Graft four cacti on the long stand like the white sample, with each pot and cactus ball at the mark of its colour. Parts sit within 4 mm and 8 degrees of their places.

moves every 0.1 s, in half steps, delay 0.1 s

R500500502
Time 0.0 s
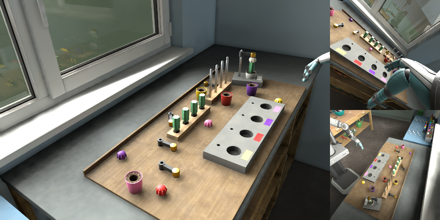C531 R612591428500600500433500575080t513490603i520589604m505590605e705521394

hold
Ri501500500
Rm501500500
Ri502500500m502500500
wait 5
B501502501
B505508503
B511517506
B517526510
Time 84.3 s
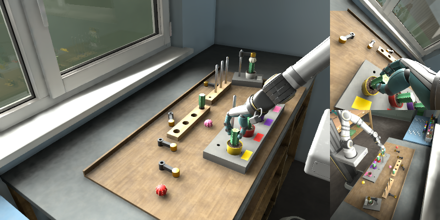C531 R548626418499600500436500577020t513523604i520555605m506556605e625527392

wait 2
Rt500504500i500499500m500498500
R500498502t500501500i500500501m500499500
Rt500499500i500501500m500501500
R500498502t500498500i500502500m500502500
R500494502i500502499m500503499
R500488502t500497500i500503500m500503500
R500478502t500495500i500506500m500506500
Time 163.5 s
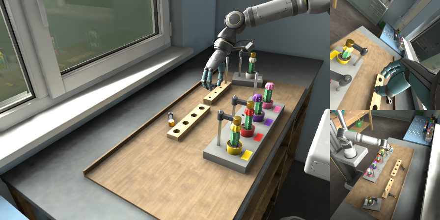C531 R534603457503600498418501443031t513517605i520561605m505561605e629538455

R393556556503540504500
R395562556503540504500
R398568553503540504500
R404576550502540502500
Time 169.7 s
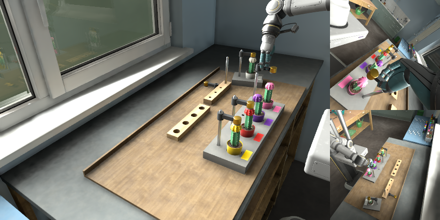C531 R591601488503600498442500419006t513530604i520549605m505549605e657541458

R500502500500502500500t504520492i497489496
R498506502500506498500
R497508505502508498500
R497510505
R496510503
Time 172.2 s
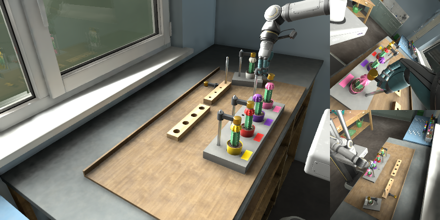C531 R591607489506600497439501421006t513530604i519549606m505549605e657543461

R498510500
R500512500
R500498500
hold
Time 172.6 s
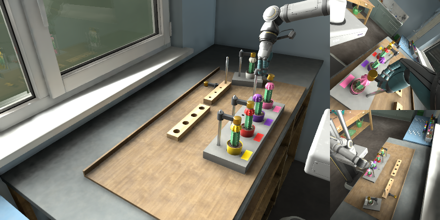C531 R591608489507600496439501421006t512530604i519549606m505549604e656543461

R498498502
hold
hold
hold
R500490500
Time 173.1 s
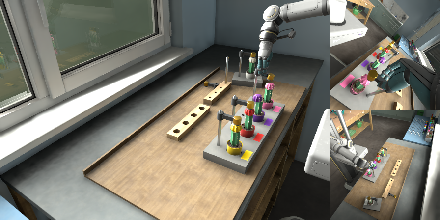C531 R591607489508600496439501421006t512530604i519549606m505549605e656543461

R500482500
R500474500
R500472500
R498470500
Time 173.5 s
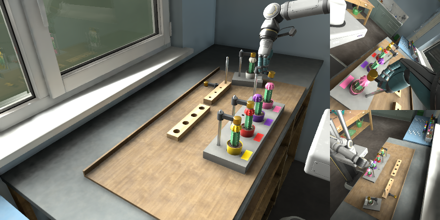C531 R591605489508600496439501421006t512530604i519549606m505550605e656543461

R498472500
R498480500
hold
R500496500
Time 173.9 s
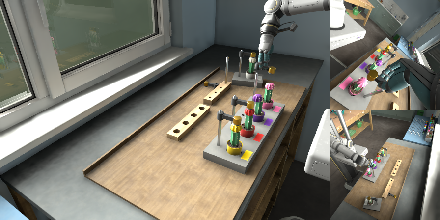C531 R591601489508600496438502421006t512530604i519549606m505550605e656541459

Rt503519492
hold
hold
R498500502495498495500
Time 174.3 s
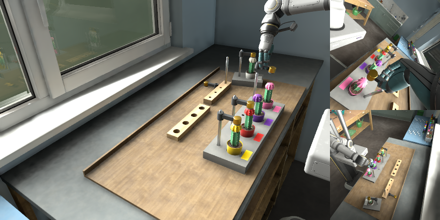C531 R591601489508600496439501421006t512530604i519549606m505550605e656541459

R498502502488498490500
R498504502483498485500
R498504502482498483500
hold
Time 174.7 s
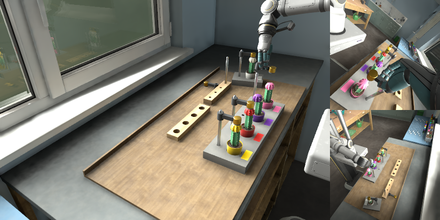C531 R591601489513599490439500420006t512530604i519549606m505550605e653543462

hold
hold
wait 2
R500502500500498498500
R498508502499496494500
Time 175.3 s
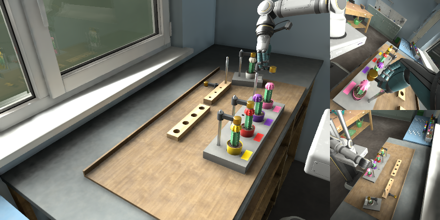C531 R591601489517598486440499420006t512530604i519549606m505550605e651545464

R498512502498496492500
R498514500
R498512500499498496500
R500510500
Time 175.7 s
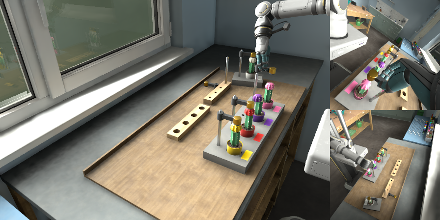C531 R591603489521597486441501419006t512530604i519549606m505550605e649546465

R500510500
R500512500
R500514500
R498514500
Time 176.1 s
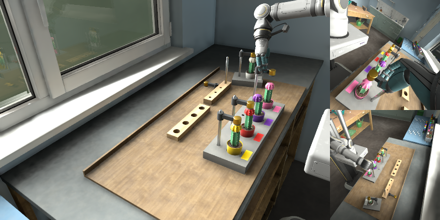C531 R591605489521597486442501419006t512530604i519549606m505550605e649547465

R498514500
R498514500
R500514500
R500512498
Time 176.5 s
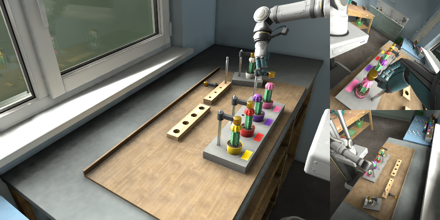C531 R591607489521597486442501419006t512530604i519549606m505550605e649548466

R500512500
R500514500
R500514500
R500514500
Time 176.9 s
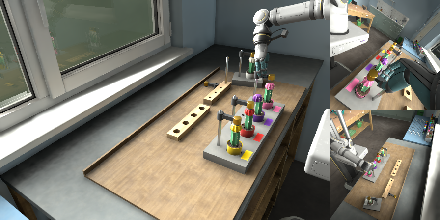C531 R591610489521597486442501419006t512530604i519549606m505550605e649548466

R500512500
R500512500
hold
hold
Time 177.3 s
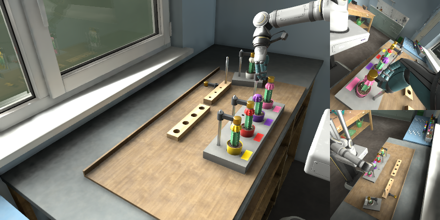C531 R591612489521597486442501419006t512530604i519549606m505550605e649549467

hold
hold
hold
Rt502512496i499492497m500494498
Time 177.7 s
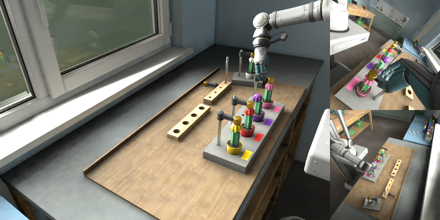C531 R591613489521597486442501419006t512530604i519549606m505550605e649549467

R500498500t500503499i500498499m500499499
Rt500499500i500501500m500501500
R500496500t500499500i500502500m500502500
Rt500499500i500502500m500502500
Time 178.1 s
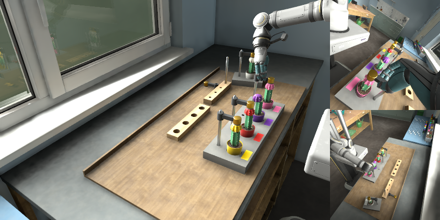C531 R591612489521597486442501419010t512528604i519550606m505551605e649549467

R498492500t500498500i500502500m500502500
R498478500t500495500i500505500m500504500
R498462500500502500500t500498500i500503500m500502500
R497452507502512500500t501493500i500507500m500507500
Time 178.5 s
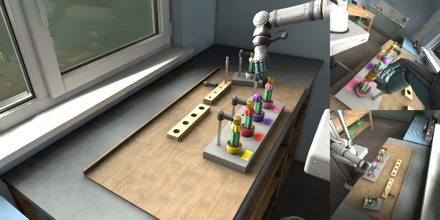C531 R591610489521597486442501419016t512525604i519554606m505554605e649549467

R496452513502524502500t501494500i501506500m500506500
R493458524503534504500
R488466533503540505500t500497500
R485474540503544504500
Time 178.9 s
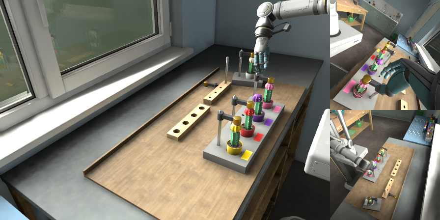C531 R590603491518597485431502427028t513519604i520560606m505560605e650545464

R484478542505544503500
R482480544505546503500
R483482546505544503500
R483486546505546503500
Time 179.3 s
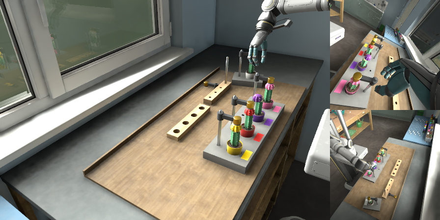C531 R587599498512598483415502448029t513518605i520560606m505560605e651544463

R483488546505544503500
R481488547507544503500
R481488547507544503500
R481490547507546503500
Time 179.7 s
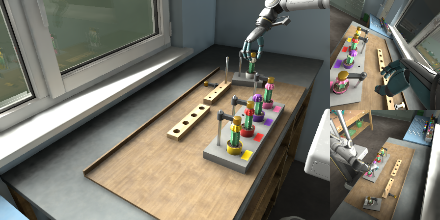C531 R584597506506598483404501471029t513518605i520560606m505560605e651543462

R481492547506546501500
R481492547506546501500
R481492547506544501500
R481494547506544501500
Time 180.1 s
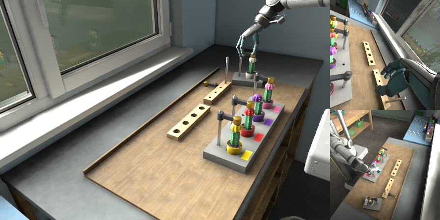C531 R580596514502599486400501497029t513518605i520560606m505560605e650541461

R481494547506544501500
R481496547506544499500
R481496549506546499500
R479498547506546499500
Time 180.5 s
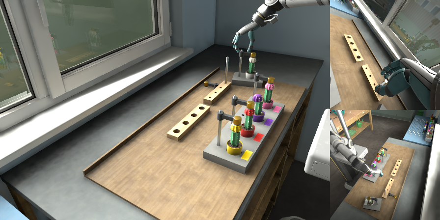C531 R577595522498599489403501523029t513518605i520560606m505560605e648540459

R479498547508546498500
R481500547508544498500
R481502547505544497500
R481504547505544497500
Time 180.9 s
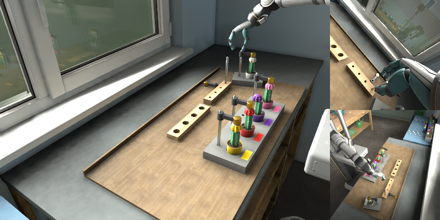C531 R573595530497600493412501548029t513518605i520560606m505560605e643539459

R479506547505546497500
R479508547505546497500
R481510547505546497500
R480518543505544497500
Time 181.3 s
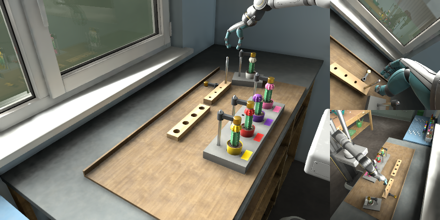C531 R570596538497600496428501569029t513518605i520560606m505560605e636540459

R482522540505544495500
R484528534505542495500
R489530525505538497500
R493528516504530497500
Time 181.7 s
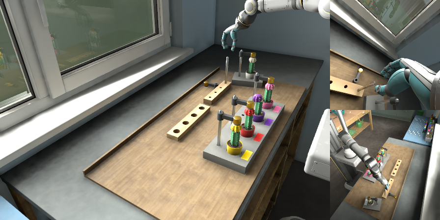C531 R567600544499600499447501585029t513518605i520560606m505560605e628542459

R497520507502522498500
R501512504
R500506500502506500500
R500502500
